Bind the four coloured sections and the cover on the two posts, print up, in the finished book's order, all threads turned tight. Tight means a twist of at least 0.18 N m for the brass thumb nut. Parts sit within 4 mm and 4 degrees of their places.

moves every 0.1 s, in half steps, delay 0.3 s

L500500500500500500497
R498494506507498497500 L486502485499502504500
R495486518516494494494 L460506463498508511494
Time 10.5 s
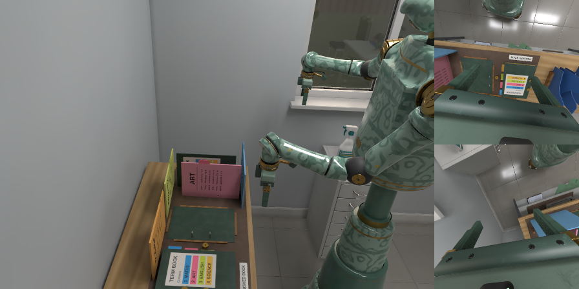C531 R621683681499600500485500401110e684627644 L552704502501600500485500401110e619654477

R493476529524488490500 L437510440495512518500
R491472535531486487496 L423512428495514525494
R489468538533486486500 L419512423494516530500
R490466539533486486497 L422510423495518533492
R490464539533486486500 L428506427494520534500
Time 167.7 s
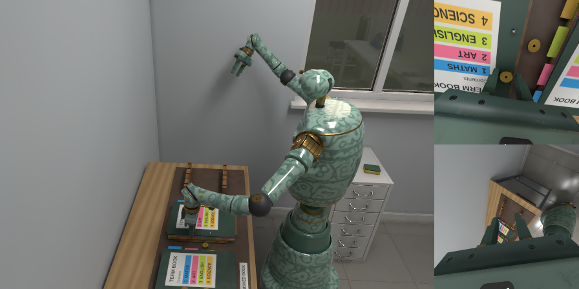C531 R530670733452582468568558545034e608672732 L481781528500600500501500400034e547713501

L502500501502384501500
L500498500502384501500
L501498498501384498500
L500498500501392498500
L500498500500430500500
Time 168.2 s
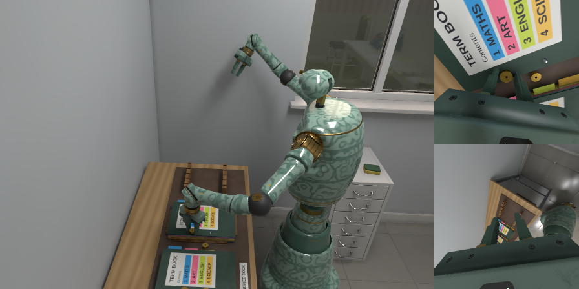C531 R530670733452582468568558545034e608672732 L482781528500600500587500451034e547712500

hold
hold
L502500501500500500500
hold
hold
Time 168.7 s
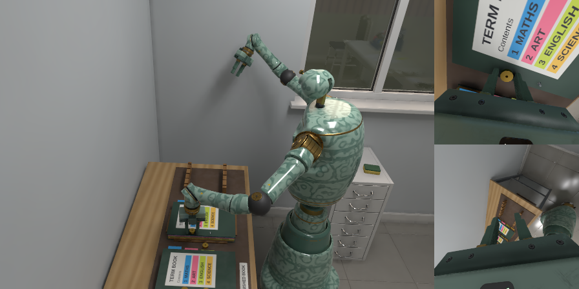C531 R530670733452582468568558545034e608672732 L481781528500600500599500511034e546711500

L501498498500500500479
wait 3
L503498499500508500500
L503498499500546500500
L503498499500590500500
L503498499500612500500
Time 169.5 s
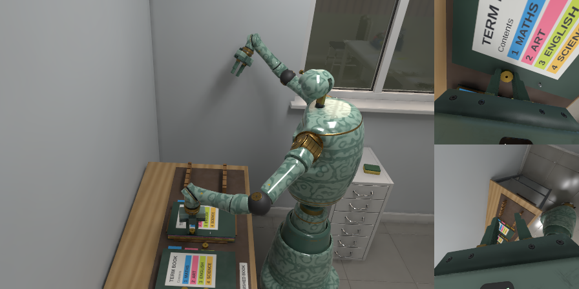C531 R530670733452582468568558545034e608672732 L481781528500600500599500511025e546711500

L503498499500618500500
L503498499499618502500
L503498499499618502500e504512501
L503498499500618500500
L503498499500618500500
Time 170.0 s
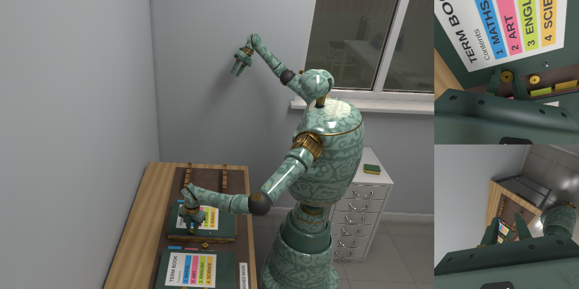C531 R530670733452582468568557545034e608672732 L481781528500600500582500442025e547712501

L503498499500618500500
L503498499500618500500
L504498498500618500500
L502498497500618500500
L502498497499616502500
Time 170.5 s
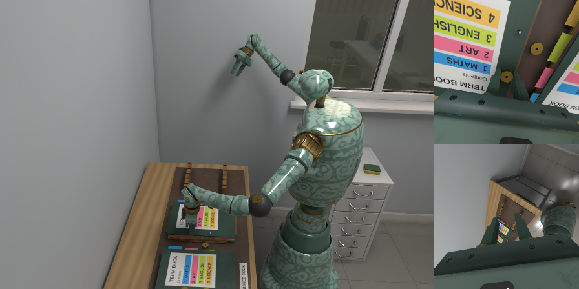C531 R530670733452582468568558545034e608672732 L481781529500600500492500400025e547714501

L502498497499616502500
L502498497499618502500
L502498497499618502500
L502500497499618502500
L502500497499618502500
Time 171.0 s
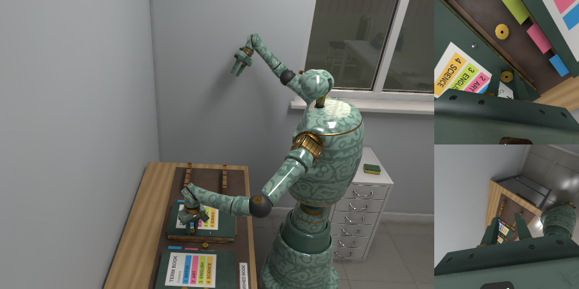C531 R530670733452582468568558545034e608672732 L481781529500600501410500457025e548715501

L502500497499618502500
L501500498499618502500
L499500497501618503500
L499500497501618503500
L499500497501616503500
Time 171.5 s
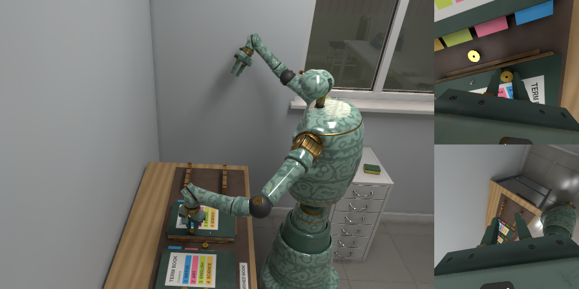C531 R530670733452582468568558545034e608672732 L482781529501600500418500557025e548716502

L499500497499616502500
L501500498499616502500
L501500498499608502510
L501500498499570502500
L501498498500528500500
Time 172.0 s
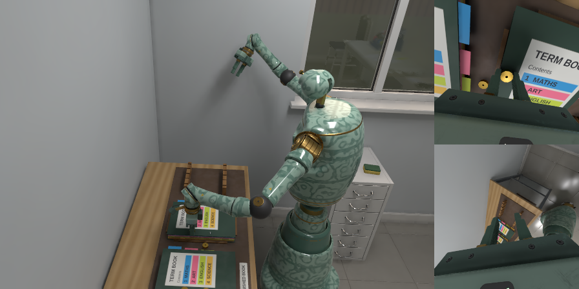C531 R530670733452582468568558545034e608672732 L482781529500600500508500600025e548717502

L500498500
L500498500500492500500
L500500500500454500500
L500500500500412500500
L502500501500390500500
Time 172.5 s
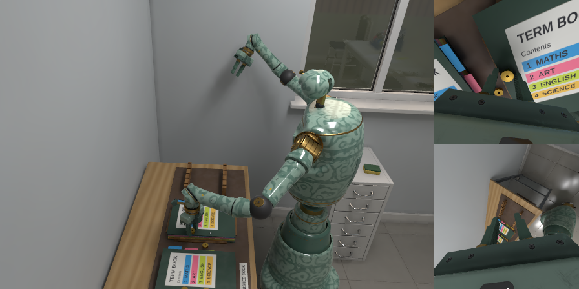C531 R530670733452582468568558545034e608672732 L482781528500600500557500582035e548718502

L502498501500384500500
L500498500500382500500
L501498498500384500500
L501498498500384500500
L501498498500384500500
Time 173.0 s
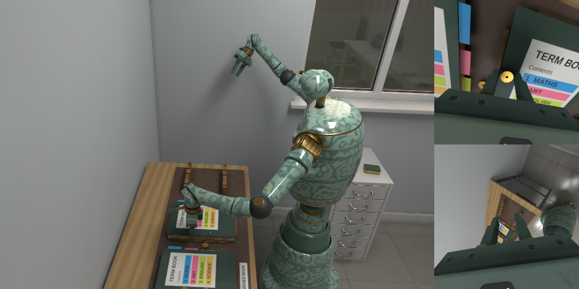C531 R530670733452582468568558545034e608672732 L482782529500600500487500599035e548717502

L500500500500384500500
L500500500501384498500
L500498500503384499500e502502501
L502498501500384500500
L502500501500384500500
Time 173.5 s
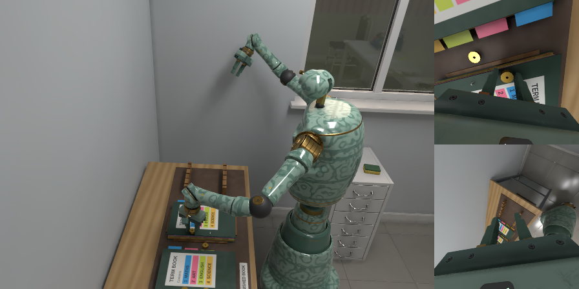C531 R530670733452582468568558545034e608672732 L482782528500600500408500539035e548715501

L502500501500384500500
L501498498500384500500
L501498498501384498500
L500500500501384498500
L500500500500384500500
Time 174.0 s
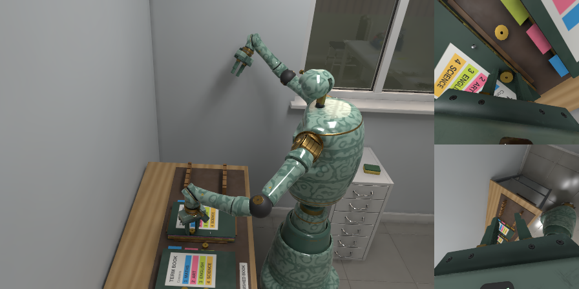C531 R530670733452582468568558545034e608672732 L482782528500600500420500439035e548715501

L502500501500384500500
L503498499500384500500
L501498498503384499500
L500498500502384501500
L500498500500384500500
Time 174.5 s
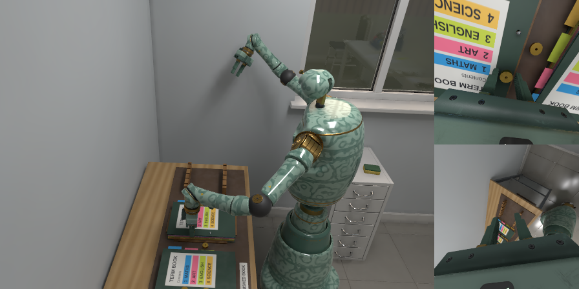C531 R530670733452582468568558545034e608672732 L482782528500600500512500401035e547714501

L500498500501384498500
L501500498501384498500
L500500500500392500500
L502498501500430500500
L502498501500472500500
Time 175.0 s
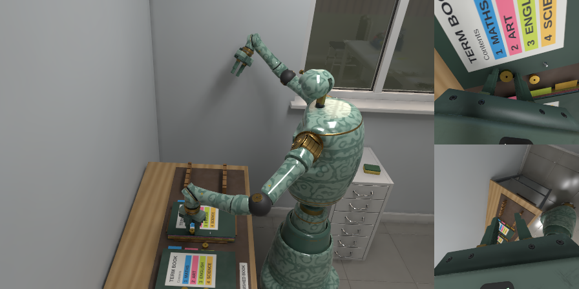C531 R530670733452582468568558545034e608672732 L482781528500600500592500461035e547712501

hold
hold
L501500498500500500478
hold
L501498498
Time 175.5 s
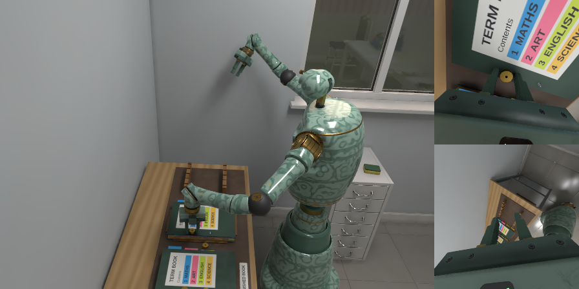C531 R530670733452582468568558545034e608672732 L482781528500600500599500512035e547712501

hold
L503498499500508500500
L503498499500548500500
L503498499500590500500
L503498499500612500500
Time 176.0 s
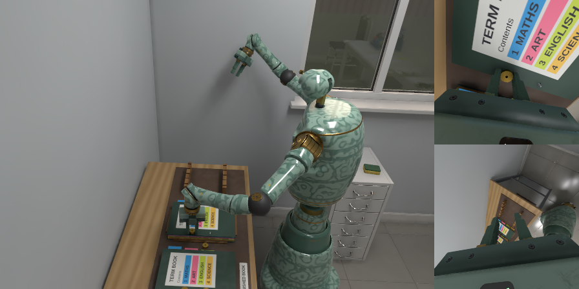C531 R530670733452582468568558545034e608672732 L481781528500600500599500512025e547712500

L503498499499616502500
L503498499499618502500
L503498499500618500500
L503498499500618500500
L503498499500618500500
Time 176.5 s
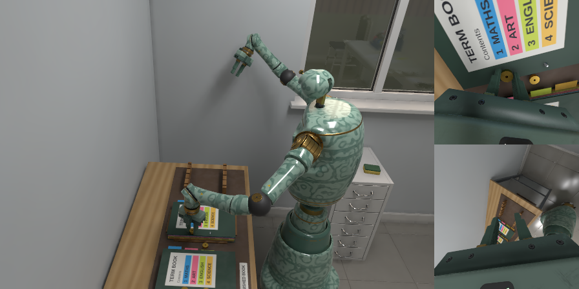C531 R530670733452582468568557545034e608672732 L481782528500600500582500443025e547712501

L504498498500620500500
L504498498500618500500
L504498498500618500500
L504498498499618502500
L504498498499618502500
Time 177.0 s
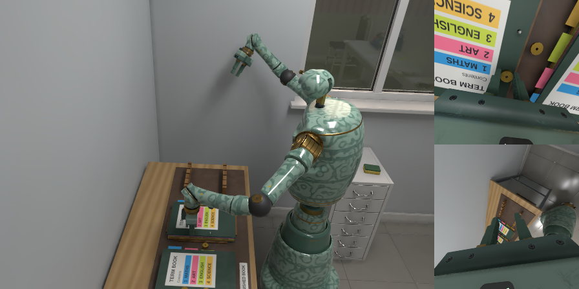C531 R530670733452582468568557545034e608672732 L481782529500600500492500400025e547714501

L504498498499618502500
L502498497497618501500
L502498497497618501500
L502498497499618502500
L502498497499618502500
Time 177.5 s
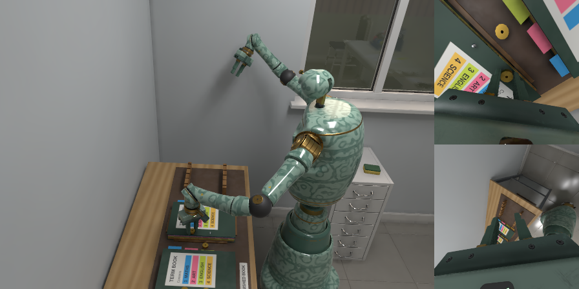C531 R530670733452582468568557545034e608672732 L481782529500600501410500457025e548715501

L502498497499618502500
L502498497499618502500
L502498497501618503500
L501498496501618503500
L499498497499618502500e503510502
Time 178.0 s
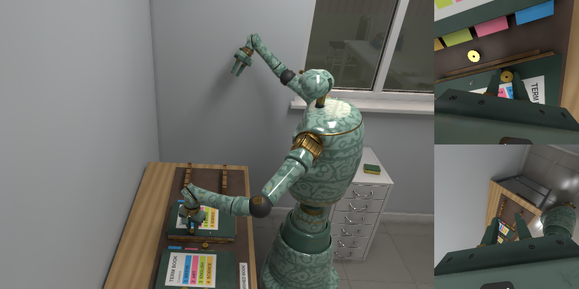C531 R530670733452582468568558545034e608672732 L482782529501600500417500556025e548716502

L499498497499618502500
L501498498499616502500
L501498498499608502510
L501498498499570502500
hold
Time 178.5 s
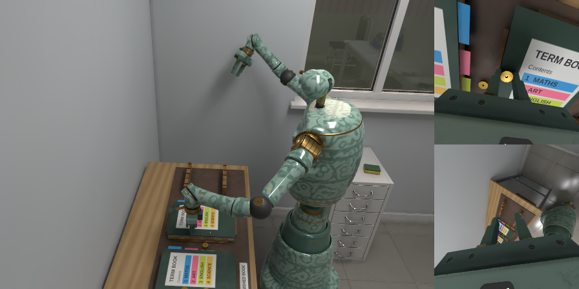C531 R530670733452582468568558545034e608672732 L482782529500600500508500600025e548718502

L500500500500504500500
L500500500500492500500
L500498500500454500500
L501498498500412500500
L500498500501388498500
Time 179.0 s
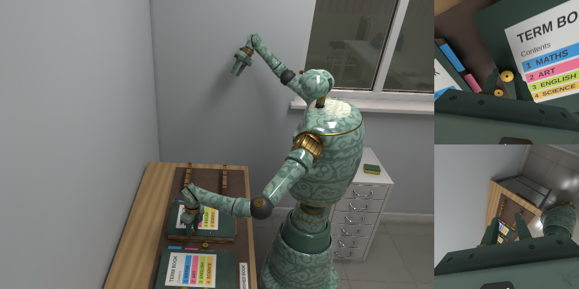C531 R530670733452582468568558545034e608672732 L482782528500600500557500582035e549718502

L502500501501384498500
L502500501500384500500
L500498500500384500500
L501498498500384500500
L501498498500384500500
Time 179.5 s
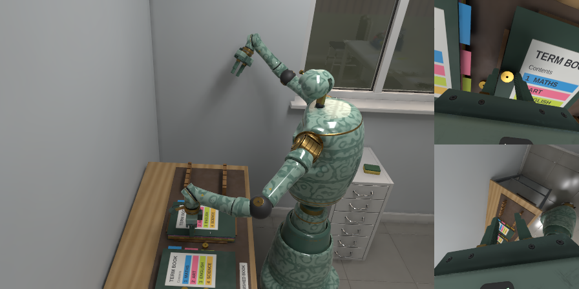C531 R530670733452582468568558545034e608672732 L482782528500600500487500599035e548717502

L500500500500384500500
L500500500500384500500
L503500499501382498500
L501498498501384498500
L500498500500384500500
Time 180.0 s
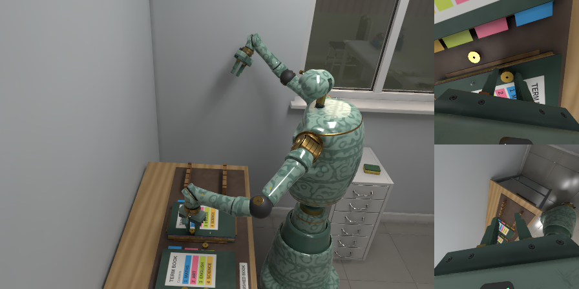C531 R530670733452582468568558545034e608672732 L482782528500600500408500539035e548715501

L500498500500386500500
L502498501500384500500
L502500501501384498500
L502500501501382498500
L501498498500384500500
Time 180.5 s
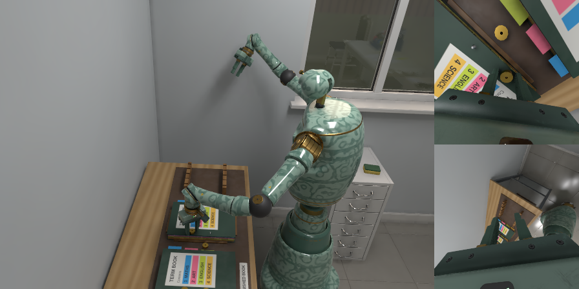C531 R530670733452582468568558545034e608672732 L482782528500600500420500440035e547714501

L501498498500386500500
L500500500500386500500e502502501
L500500500500384500500
L500500500500384500500
L501498498502384501500
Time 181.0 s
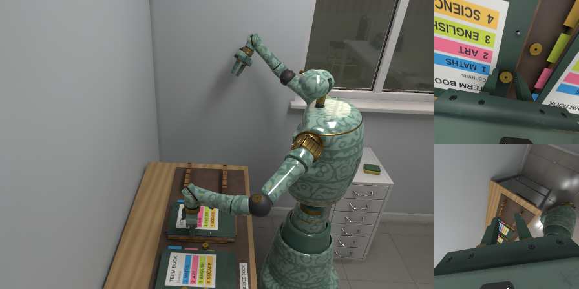C531 R530670733452582468568558545034e608672732 L482782528500600500512500401035e547713501

L502498501502382501500
L502500501501384498500
L500500500501392498500
L500498500500430500500
L501498498500472500500
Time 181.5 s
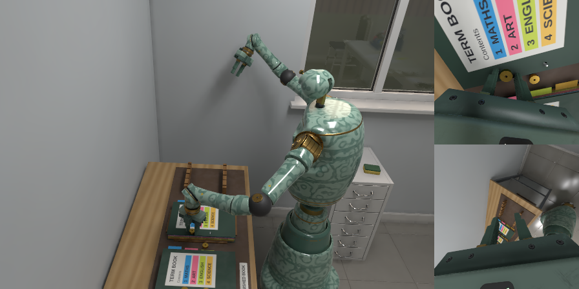C531 R530670733452582468568558545034e608672732 L482782528499600500592500461035e547712500

hold
hold
L502498501500502500478
L502496501500508500500
L502496501500546500500
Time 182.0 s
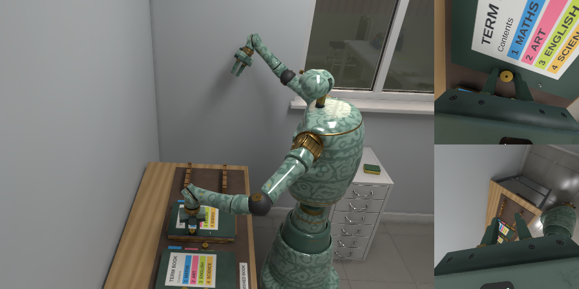C531 R530670733452582468568558545034e608672732 L482782528500600500599500512035e547712501

L502496501500588500500
L502496501499612502500
L503496499499618502500
L503496499500618500500
L504498501500618500500
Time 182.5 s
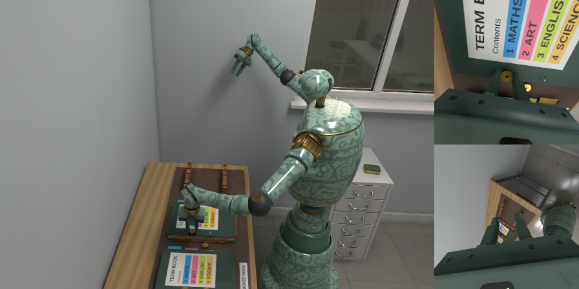C531 R530670733452582468568557545034e608672732 L481782528500600500598500481025e547712501

L504498501500616500500
L504498501500618500500
L506498499500618500500
L504498498500616500500
L504498498500616500500
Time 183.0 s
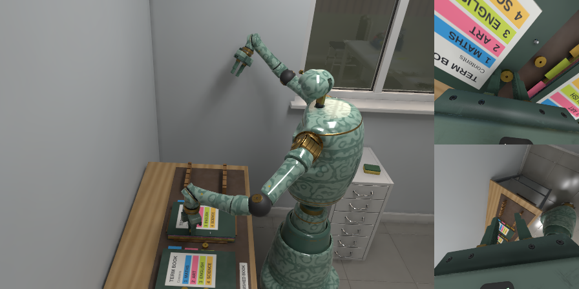C531 R530670733452582468568557545034e608672732 L481782528500600500533500405025e547713501

L504498498500612500500
L504498498498586499500
L504498498497560501500
L504498498499544502500
L503498495500540500500
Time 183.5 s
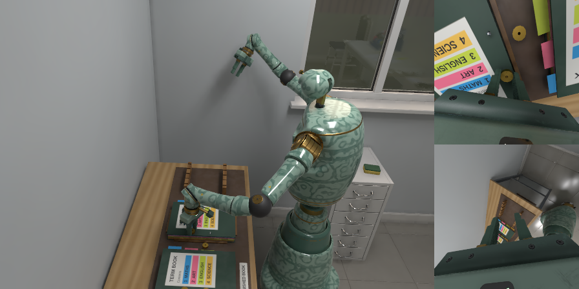C531 R530670733452582468568558545034e608672732 L481782529500600501436500423025e547714501

L503498495500538500500
L503498495498544499500
L502498497497570501500
L502498497499598502500
L502498497499614502500
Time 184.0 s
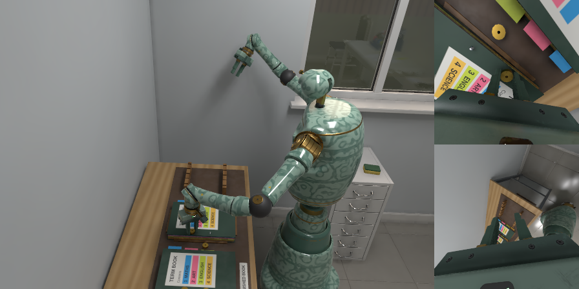C531 R530670733452582468568558545034e608672732 L481782529500600501409500458025e548715501

L502498497499618502500
L501498496499618502500
L501498496499612502500
L501498496499588502500
L501500498500500500500
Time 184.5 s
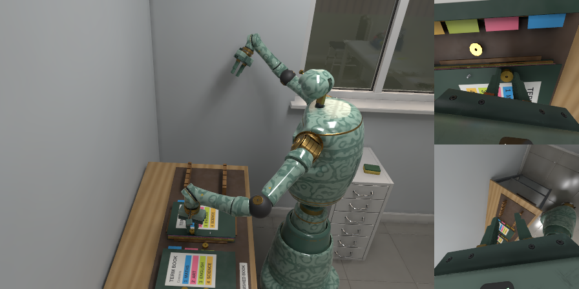C531 R530670733452582468568558545034e608672732 L482782529500600501408500538025e548716502

hold
hold
hold
hold
L500500500500506500500
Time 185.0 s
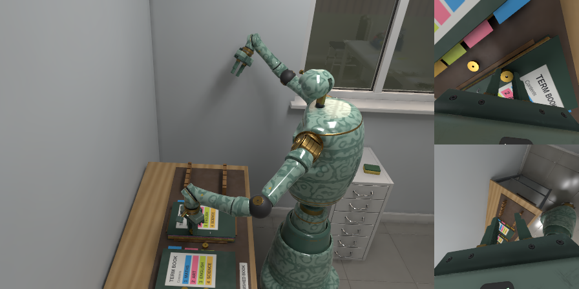C531 R530670733452582468568558545034e608672732 L482782529501600501430500572025e548716502

L500500500500536500500
L500500500500564500500
L500500500500554500500
hold
hold
hold
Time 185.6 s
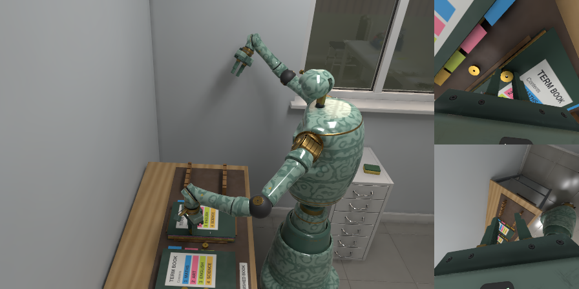C531 R530670733452582468568558545034e608672732 L482782529501600500448500585024e548716502

L500500500500502500512
hold
hold
hold
hold
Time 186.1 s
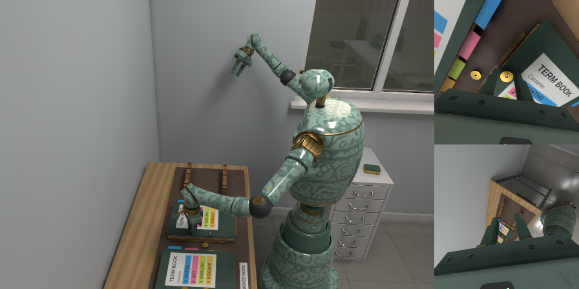C531 R530670733452582468568558545034e608672732 L482782529501600500457500590036e548717502

hold
L500468500501500503500
L496442499498500506500
L476452500492500516500
L458484505485500526500
L446506509481498531500
L442514511480494533500
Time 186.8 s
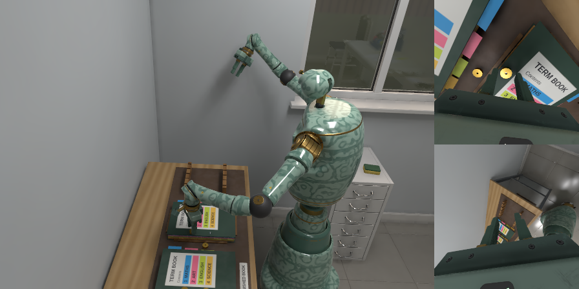C531 R530670733452582468568558545034e608672732 L481776529499600500457499590036e548714500

L444516515479492534500
L446516519478490533500
L448514523475486529500
L453510526476482525500
L463502533475478522500
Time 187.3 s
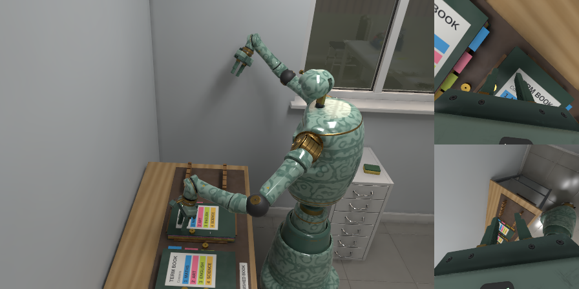C531 R530670733452582468568557545034e608672732 L468776531474595483454503589036e545718506

L476496535476474518500
L493488536481470511500
L508482534484466506500
L526478525491464499500
L542478516500464493500
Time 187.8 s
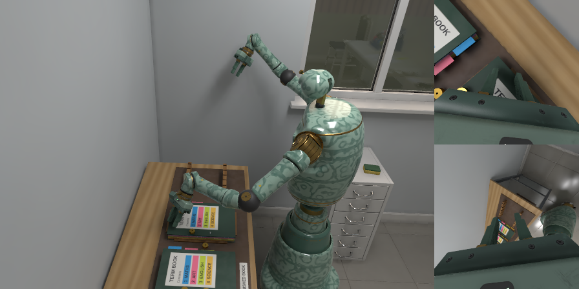C531 R530670733452582468568557545034e608672732 L457778538461582458438511578036e539726522

L552482499511466491500
L558486482521470487500
L561494464526476486500
L560500454531482487500
L561504445535486487500
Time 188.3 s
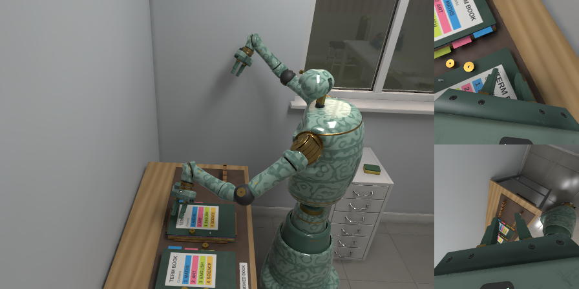C531 R530670733452582468568558545034e608672732 L464774544478581445418515555036e537729533

L563504439537488489500
L565506436538490490500e562492409
L567506437537494491500e568488411
L563504443533496494500e568486421
L555502450529496496500e563486436
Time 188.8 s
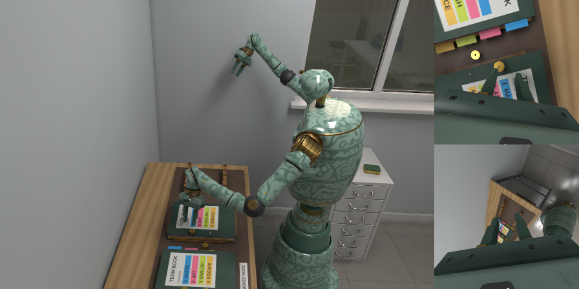C531 R530670733452582468568558545034e608672732 L480773532494594467411510545036e547731517

L545500458525496495500e556490453
L536500464519498496500
L522502479
L508500491503500499500
hold
